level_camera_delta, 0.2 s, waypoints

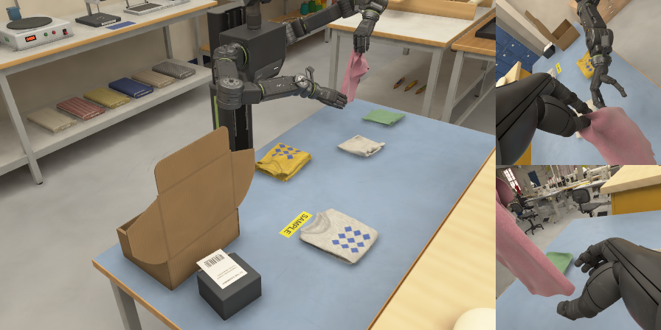R 334 749 1627, 49 57 66, 80 1 -60, 55, tips 13 6 104, 18 73 105, 3 73 105, -10 73 102, -24 76 92. L 413 570 1679, 0 100 0, 62 0 79, 0, tips 13 -33 104, 22 -40 105, 2 -39 106, -10 -38 102, -23 -40 92. Base. Camera 882, -2 55 84, 100 4 0

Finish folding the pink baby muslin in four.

R507507509499500500500t500501500i500499500m500500500r500500500l500500500 L500500500t502480491i494510496m502507496r500500500l500500500 B500500500
